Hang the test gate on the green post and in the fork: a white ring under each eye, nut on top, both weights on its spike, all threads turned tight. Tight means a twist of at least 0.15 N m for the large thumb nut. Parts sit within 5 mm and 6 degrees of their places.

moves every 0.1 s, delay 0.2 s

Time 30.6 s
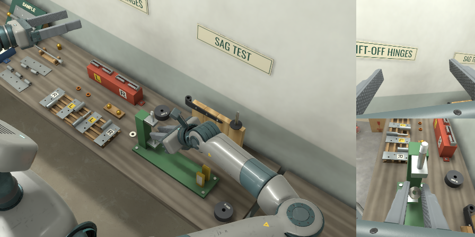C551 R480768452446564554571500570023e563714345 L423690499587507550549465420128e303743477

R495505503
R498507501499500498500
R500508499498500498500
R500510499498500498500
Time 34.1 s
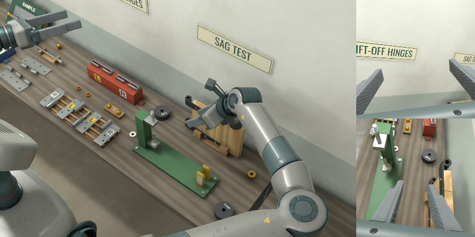C551 R516753456455580540565498576046e562702346 L423691499587507550549465420128e303743477

R519506525497498494500
R506513517
R499513508
hold
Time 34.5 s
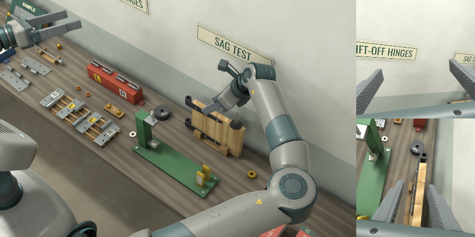C551 R525752465459584535562498578046e559700356 L423691499587507550549465420128e303743477

hold
hold
hold
hold
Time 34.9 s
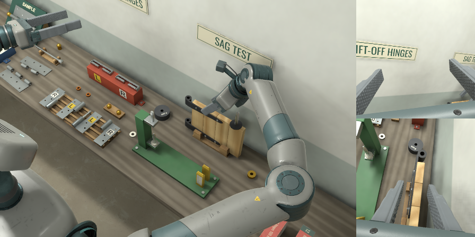C551 R524754466460585535563497578046e558701357 L423691499587507550549465420128e303743477

L501500498
R500499499 L503502498499501501500
L506505498e507503504
L510510498498502503500e510503506
L514514497497503504500e514504509
L519518496496504505500e515502510
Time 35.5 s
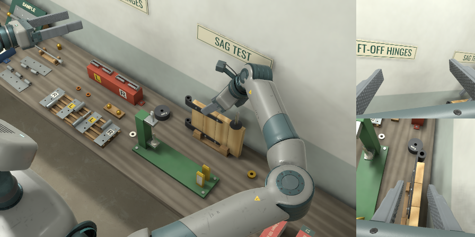C551 R524754466460585535563497578046e558701357 L424692499587509549548465420128e304743478

L523522494495505506500e519502512
L527525492494506508500e522500515
L530528489494507509500
L533531486495508511500
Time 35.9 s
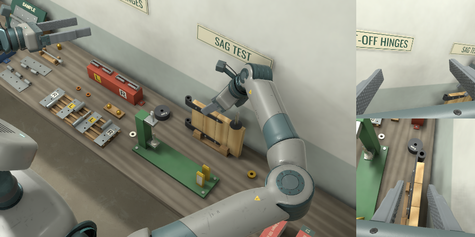C551 R524754466460585535563497578046e558701357 L431699498588517544547464419128e309744481

L535534483495509512500e530497518
L536535480496510514500e531493519
L536536478496511515500e533489519
L536537475497511516500e535488520
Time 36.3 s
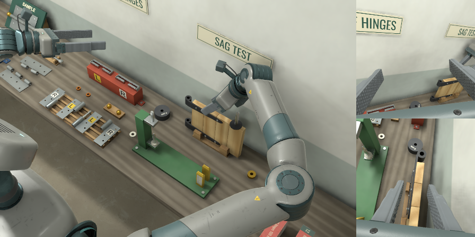C551 R524754466460585535563497578046e558701357 L440708494589529535544465418128e316743485

L534538474498511518500e537484520
L531538473499511518500e537481518
L528538473500511519500e536479518
L523537474501510519500e535478516
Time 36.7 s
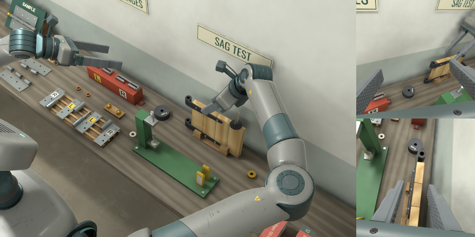C551 R524754466460585535563497578046e558701357 L453722485585548523540471413128e330738492

L519536476502510520500e534476515
L514534479503509520500e532474513
L510532481503508519500e529474511
L506529485504507518500e527474509
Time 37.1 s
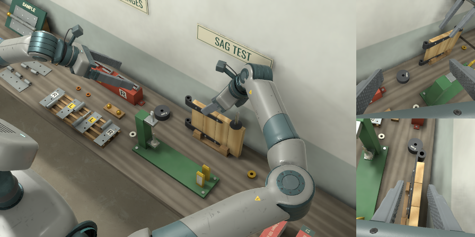C551 R524754466460585535563497578046e558701357 L460734478575564515535481408128e341730497

L503526488504506517500e525474507
L501522490504505515500e521477506
L499519493504504513500e518478504
L497516495504503511500e514481503
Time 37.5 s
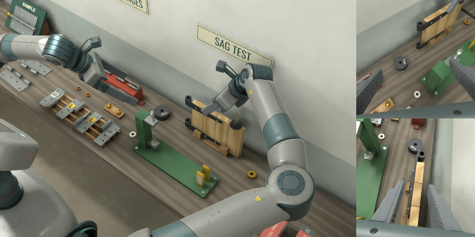C551 R524754466460585535563497578046e558701357 L462743474564576513531490405128e347724499

L497511496503503509500e512485502
L497508498502502507500e508490502
L498505499501501505500
hold
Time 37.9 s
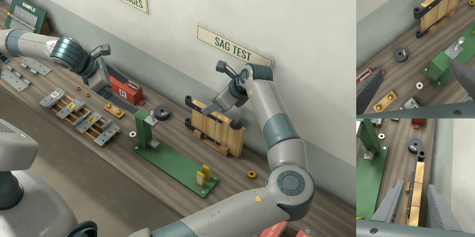C551 R524754466460585535563497578046e558701357 L461748473554583515528499404128e352716500

hold
L499499498
hold
hold
hold
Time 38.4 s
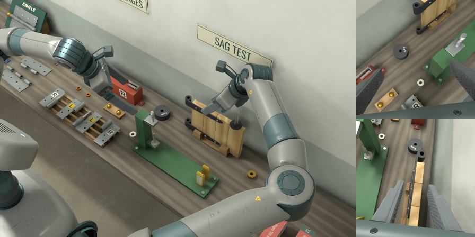C551 R524754466460585535563497578046e558701357 L461749473552584515528500404128e353715500

hold
hold
L499498498
hold
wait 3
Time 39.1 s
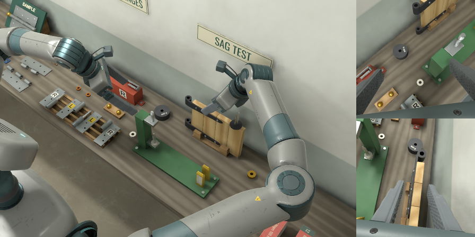C551 R524754466460585535563497578046e558701357 L461749472552584515528500404128e353715500

L500507499501500500460
L500517499501500500460
L500532499500500500460
L499543499500500500460
L499553499500500500460
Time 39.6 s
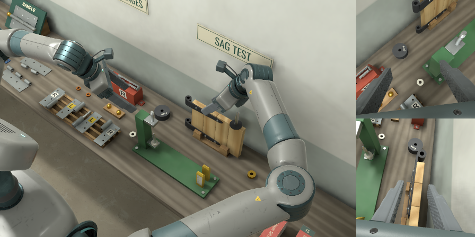C551 R524754466460585535563497578046e558701357 L461752472552584515528500404088e353716500

L499558499500500500479
L499557499
L499554499
L499543499
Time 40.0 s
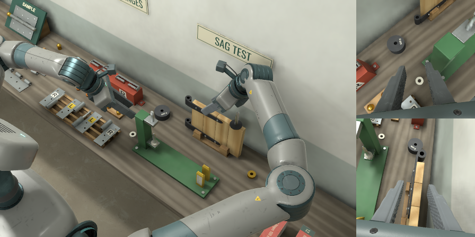C551 R524754466460585535563497578046e558701357 L461771472552584515528500404038e351729499

L499531499
L499518499
hold
hold
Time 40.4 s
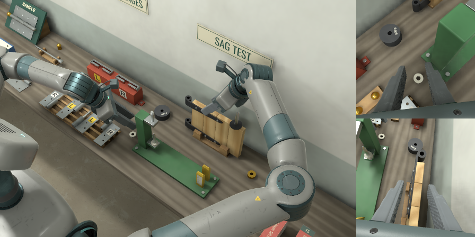C551 R524754466460585535563497578046e558701357 L461782472552584515528500404038e349735498

hold
hold
L500509499
L500519499
L500528498500501500500
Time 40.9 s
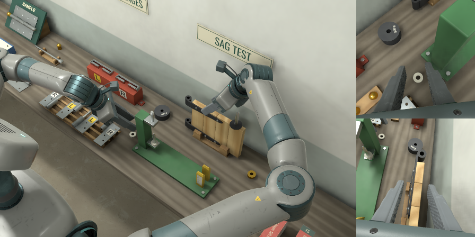C551 R524754466460585535563497578046e558701357 L461784472552584515528500404038e349737498

L500530499
L500528499
L500522499
L500514498
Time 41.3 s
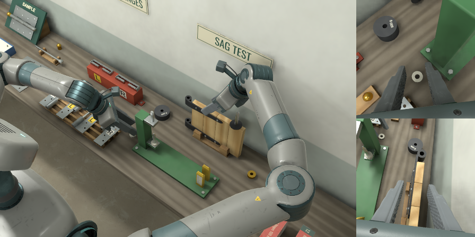C551 R524754466460585535563497578046e558701357 L461792472552584515527500404038e348742496

hold
hold
hold
hold
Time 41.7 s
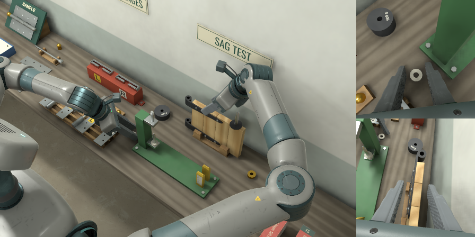C551 R524754466460585535563497578046e558701357 L461797472552584514527500404038e348744496

L499499500501500500481
hold
hold
hold
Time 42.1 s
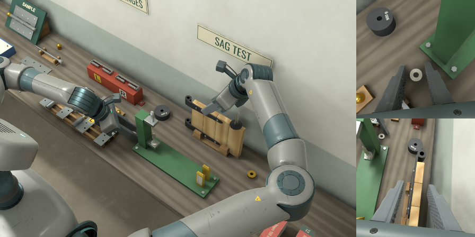C551 R524754466460585535563497578046e558701357 L461797472552584515527500404023e348744496

L500499499
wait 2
L500489499500500500504
L500478499
L500460499
L500447498
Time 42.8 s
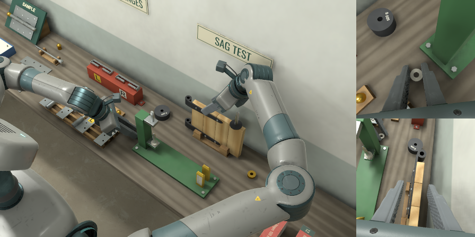C551 R524754466460585535563497578046e558701357 L461795472552584515527500404023e348743496

L501436497
L503431495
L505429494
L506429492
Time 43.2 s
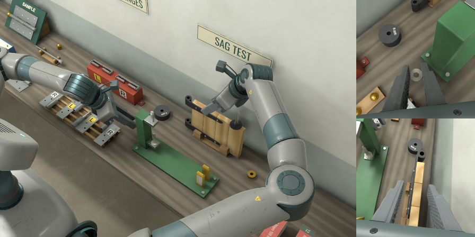C551 R524754466460585535563497578046e558701357 L461780472552584515527500404023e350736498

L507428492
L509428490
L512430488
L517435483500501500500
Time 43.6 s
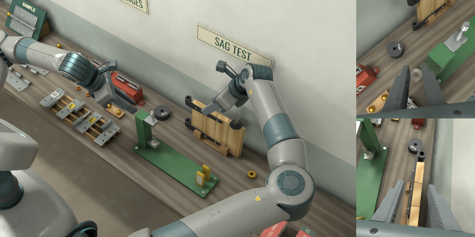C551 R524754466460585535563497578046e558701357 L463754470552584515527500404023e357719501

L527448474
L537465466
L541485463
L538500465
